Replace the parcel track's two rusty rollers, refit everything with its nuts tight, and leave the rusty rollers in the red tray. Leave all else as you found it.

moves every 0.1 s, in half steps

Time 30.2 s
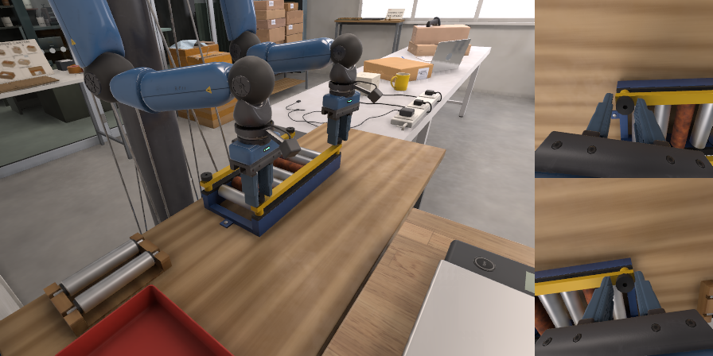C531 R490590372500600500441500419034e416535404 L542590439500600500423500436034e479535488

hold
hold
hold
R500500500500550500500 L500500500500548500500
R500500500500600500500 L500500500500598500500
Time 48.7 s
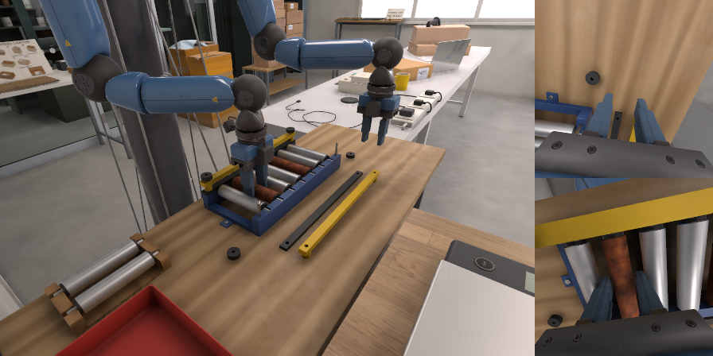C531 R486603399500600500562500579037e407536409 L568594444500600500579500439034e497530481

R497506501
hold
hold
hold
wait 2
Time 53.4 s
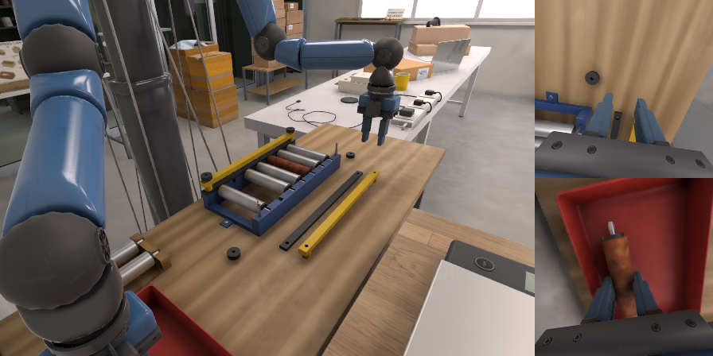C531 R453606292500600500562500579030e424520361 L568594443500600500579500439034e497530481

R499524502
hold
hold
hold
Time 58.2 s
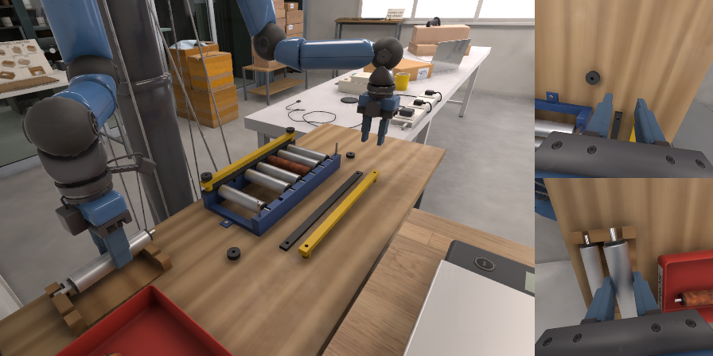C531 R432592339500600500584500446030e402536413 L568594444500600500579500439034e497530480

R572464570495434502500
R580478581495430502500
R579482578495432502500
R578484576496434500500
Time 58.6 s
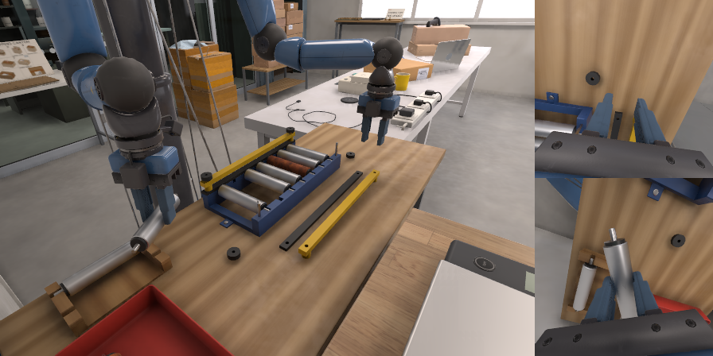C531 R448586355499600494600501494030e396535418 L568594444500600500579500439034e497530481

R578486576496434498500
R583490580495436497500
R588492587495438497500
R591494591496442495500
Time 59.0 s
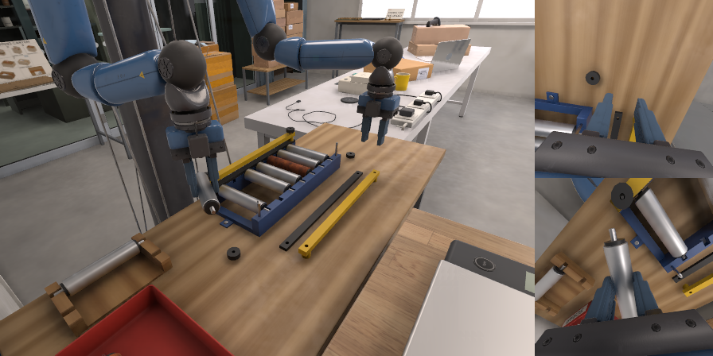C531 R466583372503599490591501541030e394535414 L568594444500600500579500439034e497530480

R588498587496448494500
R580500581496454494500
R569502571496460495500
R555520559497468496500
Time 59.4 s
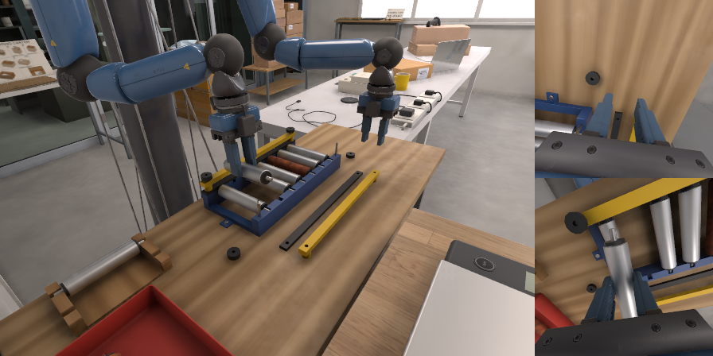C531 R483583390510599489571501570030e399536410 L568594444500600500579500439034e497530480

R540542549500474496500
R520558531499484497500
R502564514
R495554506
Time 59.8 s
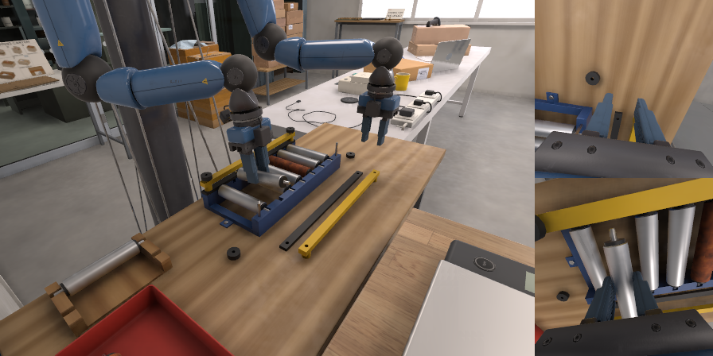C531 R488595397513599489562501579030e401536409 L568594444500600500579500439034e497530481

R494538504
R497518501
R500504500
hold
hold
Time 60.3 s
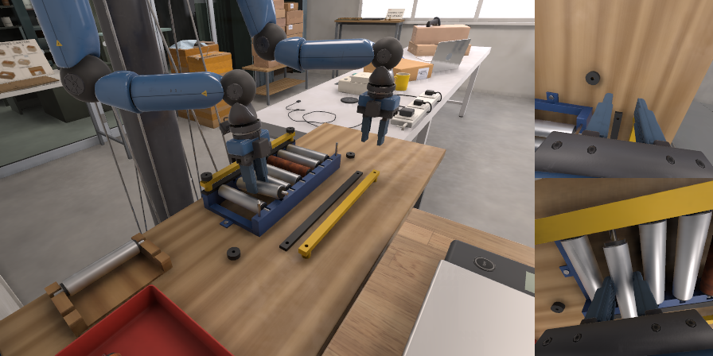C531 R488600397513599490562500579030e401536409 L568594444500600500579500439034e497530481

R499498502
R495498504
R493500505502500501500
R492502507
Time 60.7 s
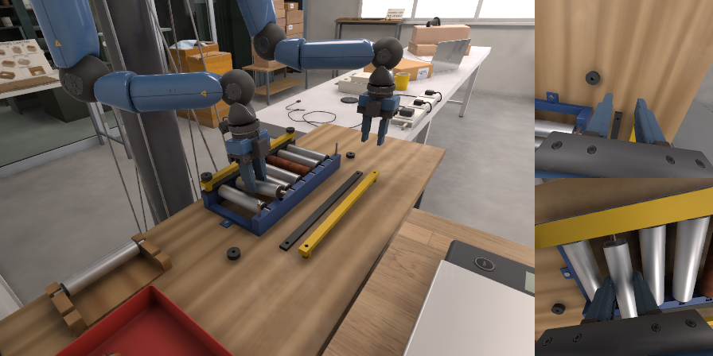C531 R487600398513599490562500579030e400536409 L568594444500600500579500439034e497530481

R492502507502500501500
R492502507503500504500
R493502505503500504500
R495502504503500504500
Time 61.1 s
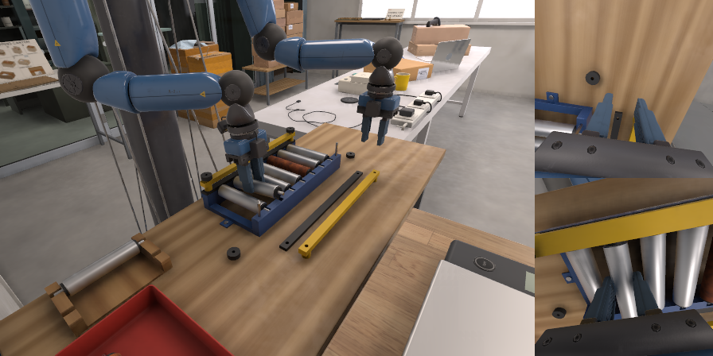C531 R485601400510599492562500579030e400536409 L568594444500600500579500439034e497530480

R495504504505500507500
R496506503507500508500
R497510501510500512500
R500514500511500514500
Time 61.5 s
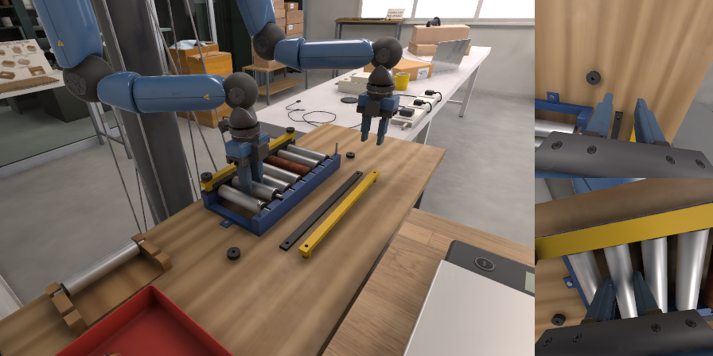C531 R484603400503600498562500579030e402536409 L568594444500600500579500439034e497530481

R502510501508500511510
R502506501503500504507
R500502500
hold
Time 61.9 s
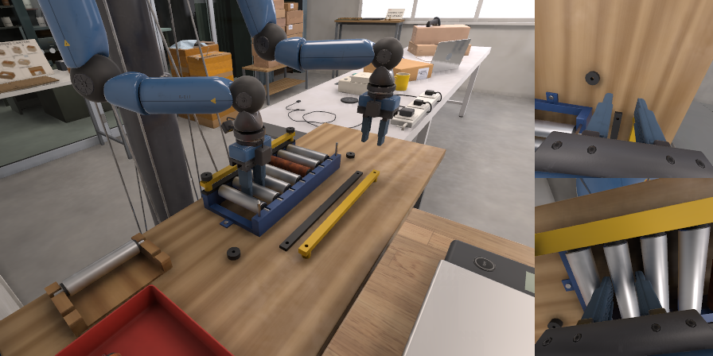C531 R485604400499600500562500579040e406536409 L568594444500600500579500439034e497530481

hold
hold
hold
hold
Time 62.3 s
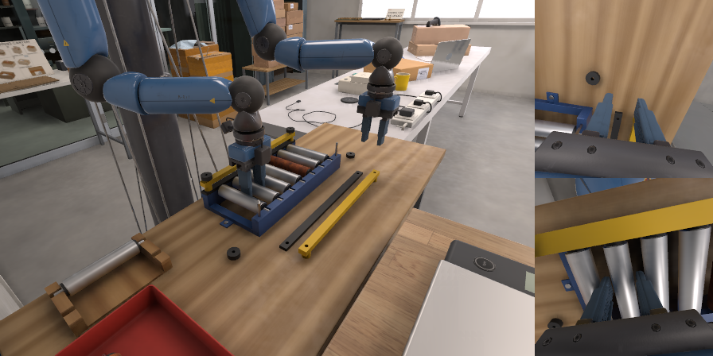C531 R485604400500600500562500579037e406536409 L568594444500600500579500439034e497530481

hold
hold
R500472500
R503446504
R518440522
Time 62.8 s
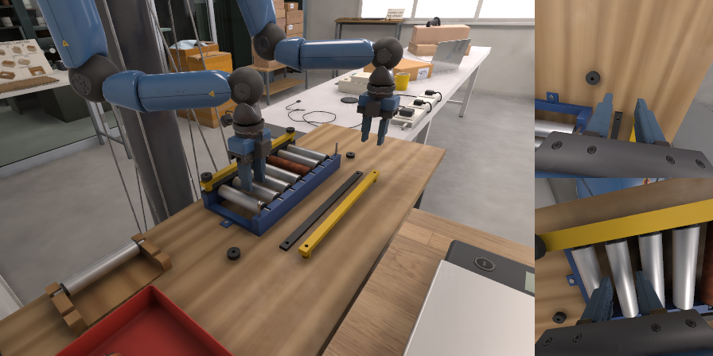C531 R485598400500600500562500579037e405536409 L568594444500600500579500439034e497530481

R537448546
R557470565
R567490577
R563498575
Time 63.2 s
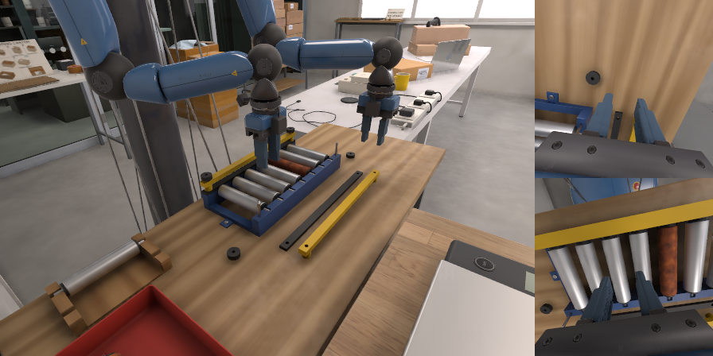C531 R496591413500600499562500579037e416535410 L568594444500600500579500439034e497530480

R556502567
R546520555
R535536542
R518542522
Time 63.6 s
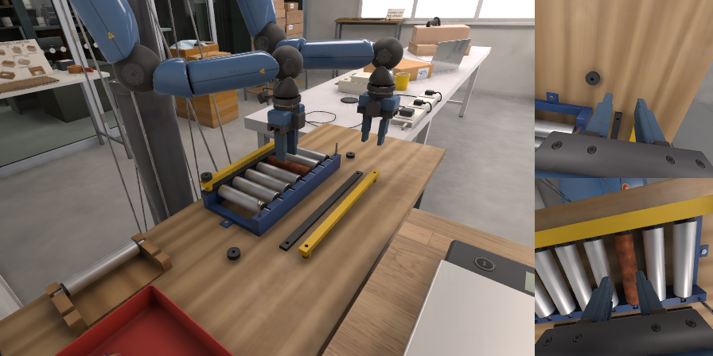C531 R507595426500600499562501579037e428532413 L568594444500600500579500439034e497530481

R505542507
R500536500
R498528499
R498514499
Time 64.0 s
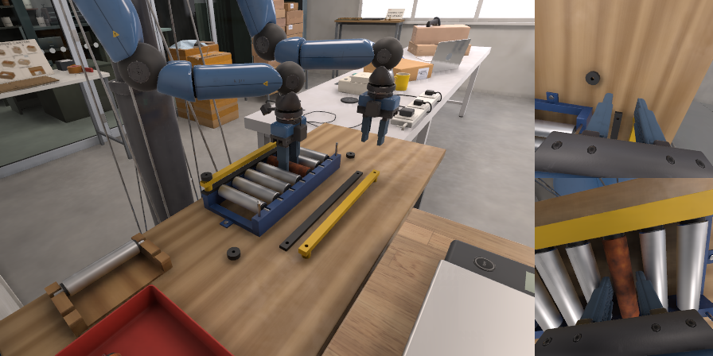C531 R507603427500600500562500579037e430532413 L568594444500600500579500439034e497530481

hold
hold
R500500500500500500482
hold
hold
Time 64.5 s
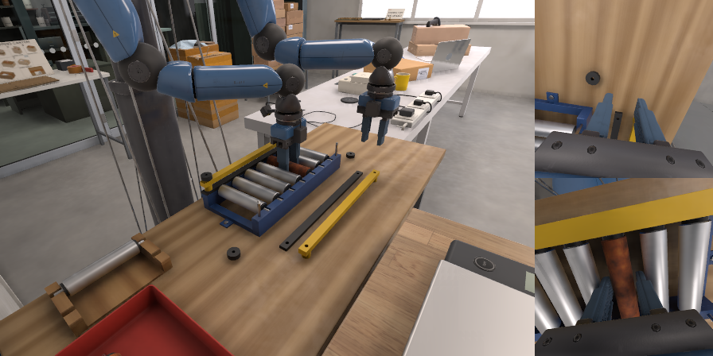C531 R507604427500600500562500579031e430532413 L568594444500600500579500439034e497530481

hold
hold
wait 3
R500494500497500496500
R500490500494500490500
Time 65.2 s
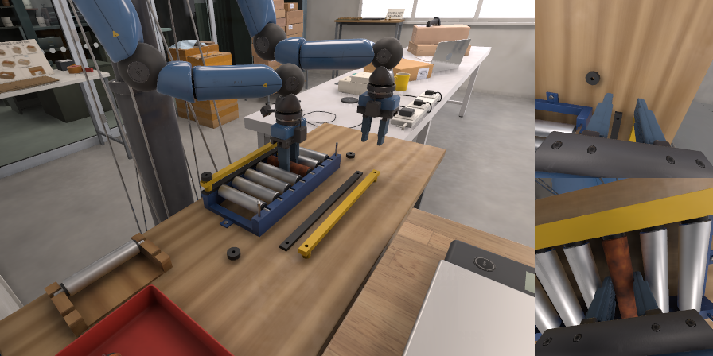C531 R508603427501600499562500579030e429532413 L568594444500600500579500439034e497530481

R500488500491500487500
R503488499490500488500
R505488496491500491500
R510490494493500492500
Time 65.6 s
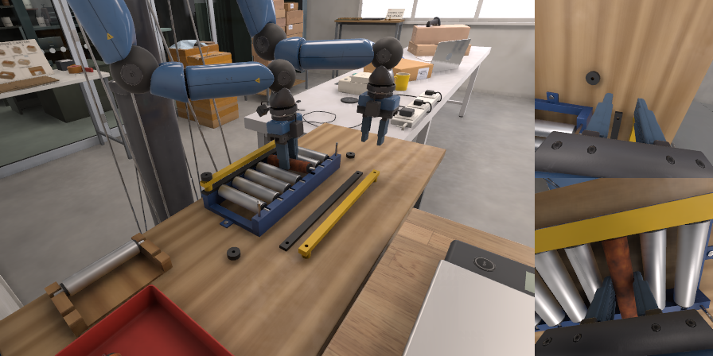C531 R508601426510599492562500579030e425533414 L568594444500600500579500439034e497530481

R513492491496500494500
R515490488497500496500
R512468490
R508442493
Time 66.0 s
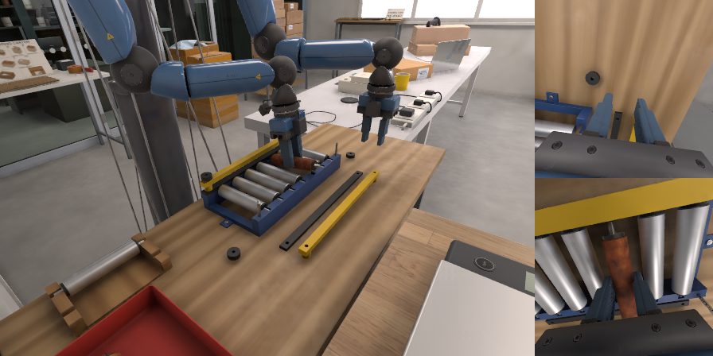C531 R511597424513599490562500579030e425533413 L568594444500600500579500439034e497530481

R507424490
R505420482
R485442450501500503500
R464472417503500504500
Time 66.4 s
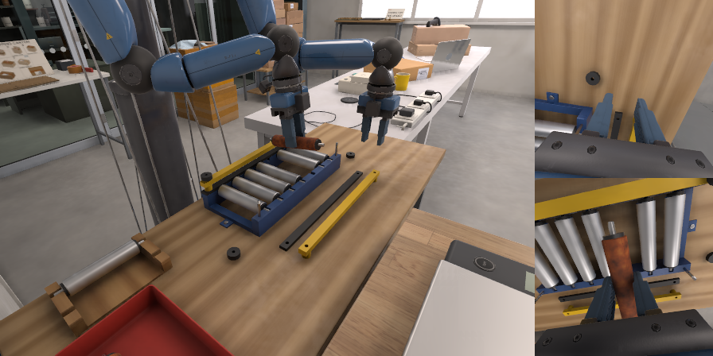C531 R511582418513599490561500579030e425533412 L568594444500600500579500439034e497530481

R452494399503500504500
R450502396503502504500
R449504398503502504500
R451504399500500504500
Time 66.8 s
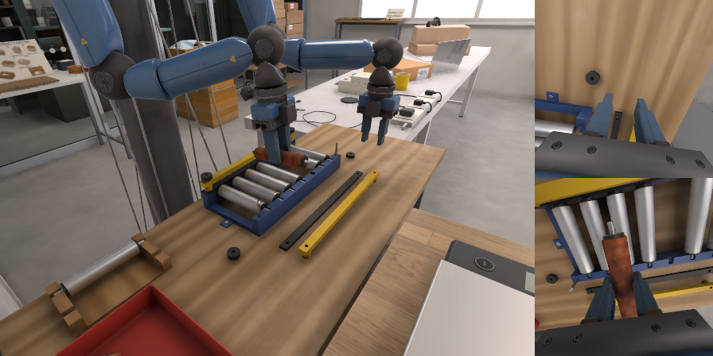C531 R500581396510599494562499578030e415535408 L568594443500600500579500439034e497530481

R451504399500500504500
R452504397502500505500
R449506393502500505500
R447506392502500505500
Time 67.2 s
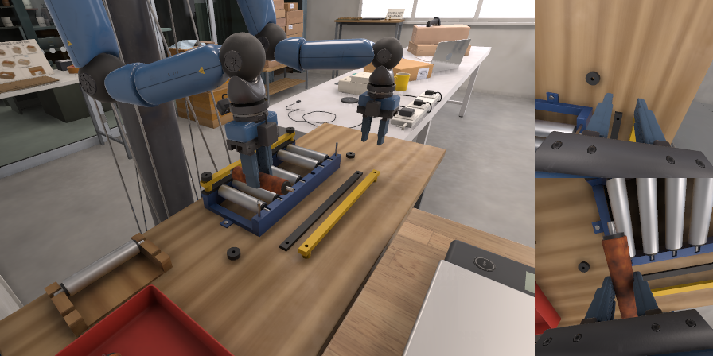C531 R489582373507600495562499579030e412535406 L568594444500600500579500439034e497530481

R448506395
R452506399501500503500
R453508402503500504500
R452510399
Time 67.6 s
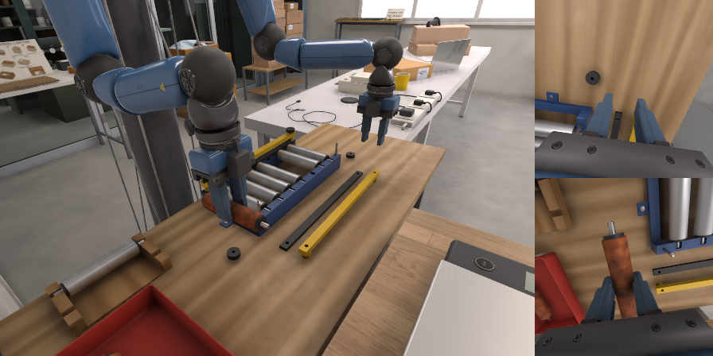C531 R478584350505600498562499579030e413535401 L568594444500600500579500439034e497530481

R451510394500500504500
R447510388500500504500
R447512388500500504500
R451512394500502504500
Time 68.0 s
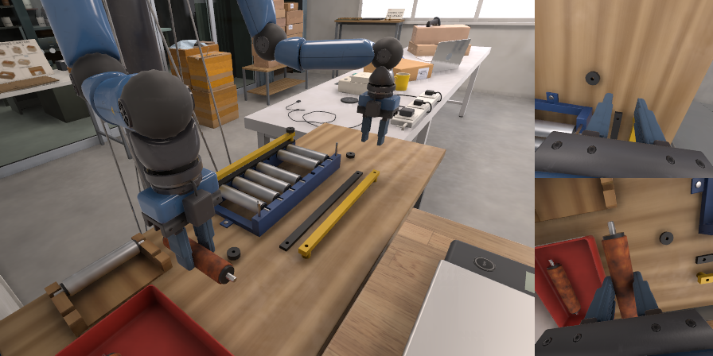C531 R466587326502600499562499579030e417533391 L568594444500600500579500439034e497530481

R458508407501502503500
R465506424501500503500
R474504444
R483502462
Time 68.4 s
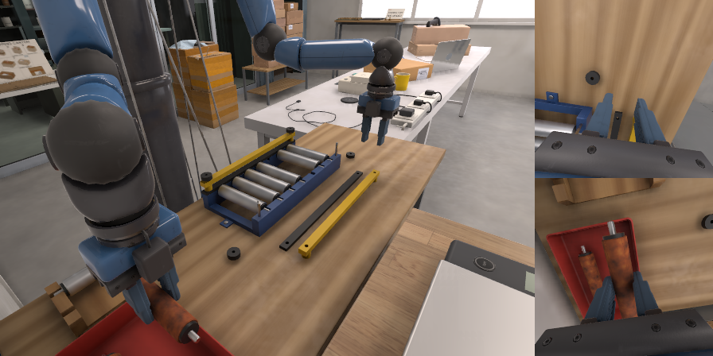C531 R458589309501600500562500578030e420530380 L568594443500600500579500439034e497530481

R491500482
hold
R500498500
hold
R504502497
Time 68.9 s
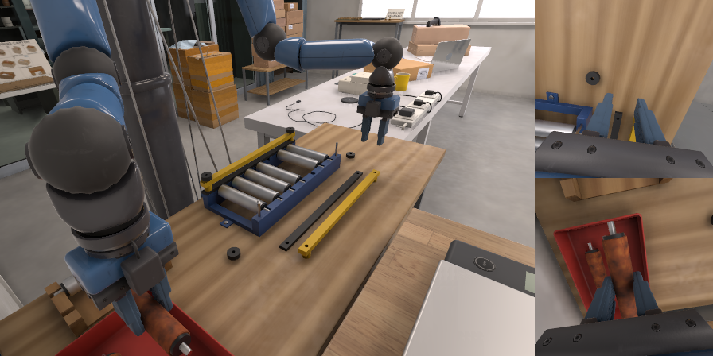C531 R457589307500600500562500578030e420529378 L568594444500600500579500439034e497530481

R513522488
R522544480
R522560480
R516566486500500500500
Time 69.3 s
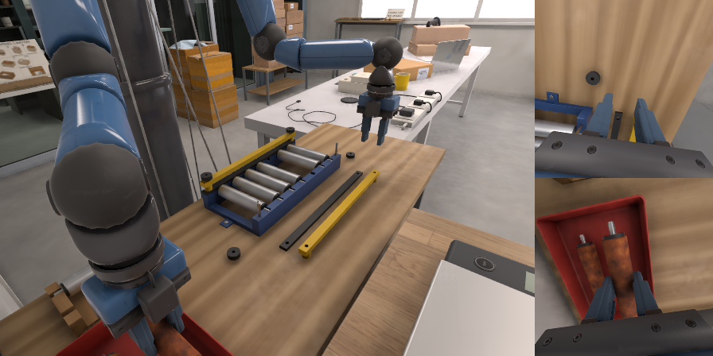C531 R461598303500600500562500578030e423526373 L568594444500600500579500439034e497530481

R507560495
R500546500500500500510
R499524502
hold
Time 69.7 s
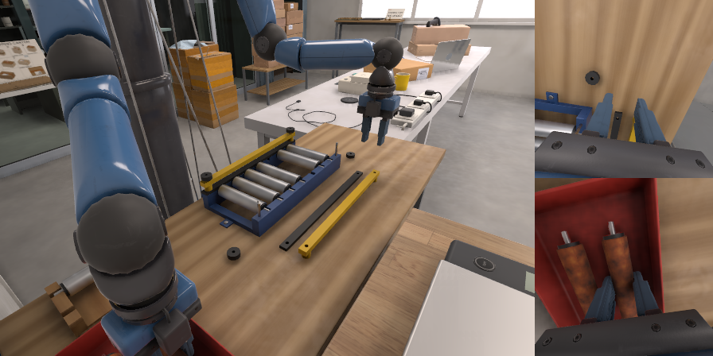C531 R462608303500600500562500578030e426524369 L568594444500600500579500439034e497530480

hold
hold
hold
hold
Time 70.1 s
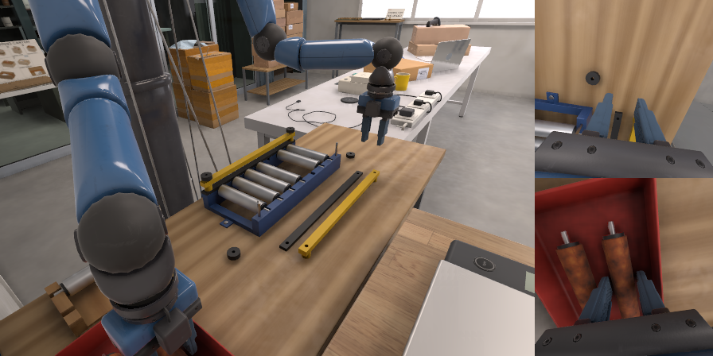C531 R462608303500600500562500578040e426524369 L568594444500600500579500439034e497530481

hold
R500474500
R497446501500504500500
R487428512500520500500
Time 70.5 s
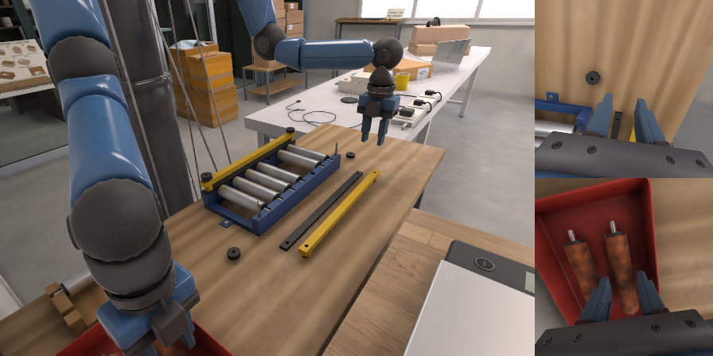C531 R462602303500600500563500578040e425525371 L568594444500600500579500439034e497530481

R473424527500540500500
R448454550500562500500
R424490574500578500500
R409506591500590500500
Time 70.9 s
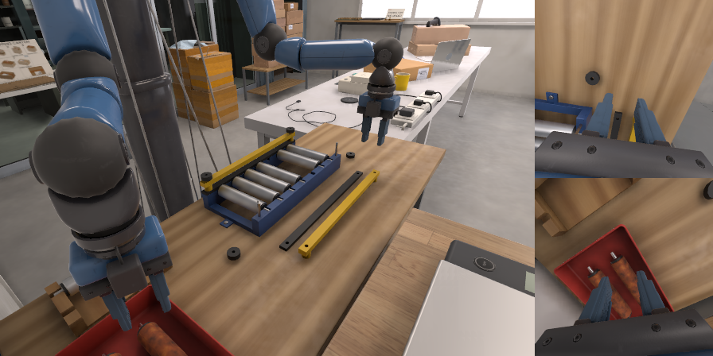C531 R451592313500600499590500544040e416532385 L568594444500600500579500439034e497530480

R401508598502600501500
R398510599502602501500
R402510596502598501500
R423508577500578500500
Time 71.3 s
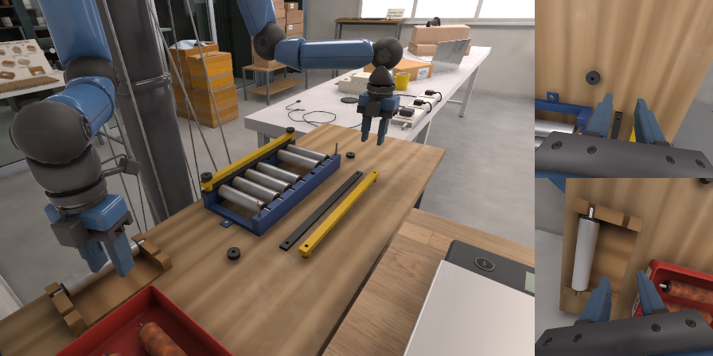C531 R430594334500600500596500470040e404536410 L568594444500600500579500439034e497530480

R444506557500558500500
R459504540502542501500
R473502527502528501500
R486502513501514503500
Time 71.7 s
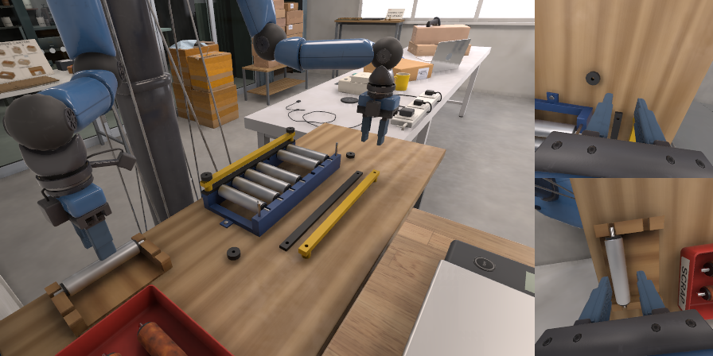C531 R420595344501600500580500440040e401535421 L568594444500600500579500439034e497530481

hold
R500500500500500500500
hold
R499502502
R496516503
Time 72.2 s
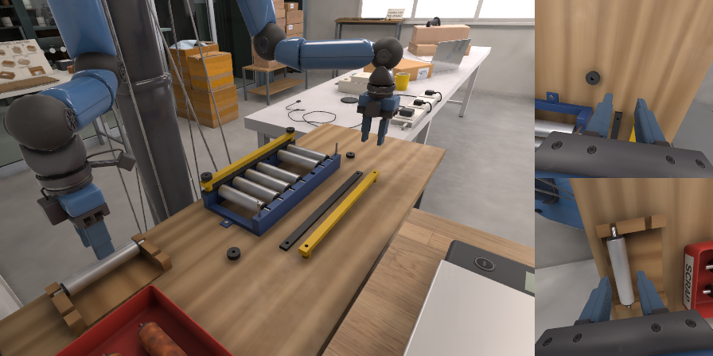C531 R420595344500600500579500438040e401535422 L568594444500600500579500439034e497530481

R496530503500502500500
R498540504
R498540504500502500500
R499534502
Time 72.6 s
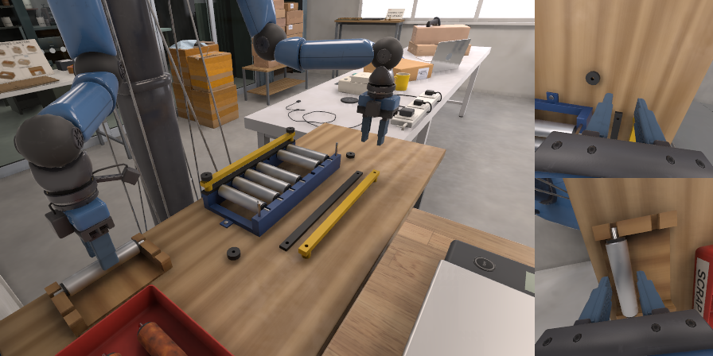C531 R419603345500600500578500437040e401535422 L568594444500600500579500439034e497530481

R500526500
R500514500
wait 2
R500498500500500500479
hold
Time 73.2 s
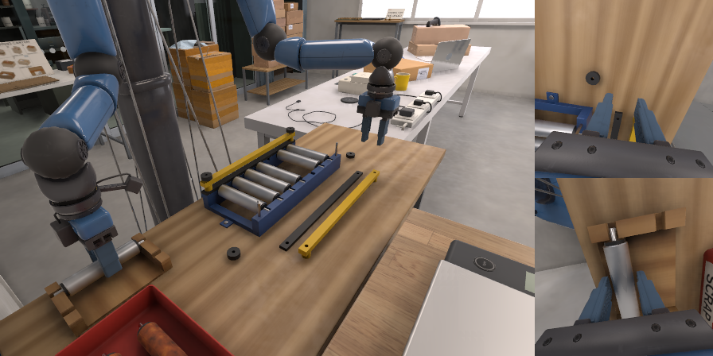C531 R419607345500600500578500437040e401535422 L568594444500600500579500439034e497530481

hold
hold
hold
hold
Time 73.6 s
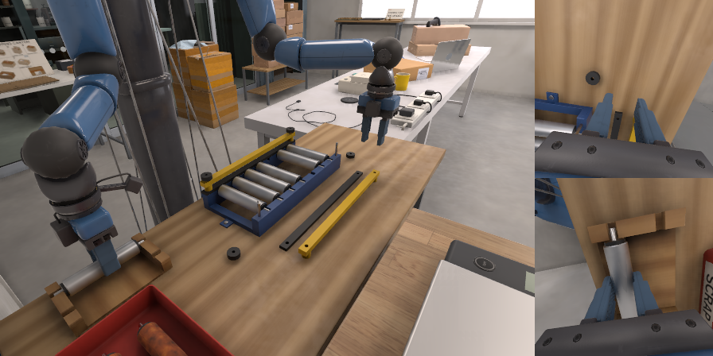C531 R419607345500600500578500437030e401535422 L568594444500600500579500439034e497530481

hold
hold
R500476500
R500452500500498500500
R503454504500494500500
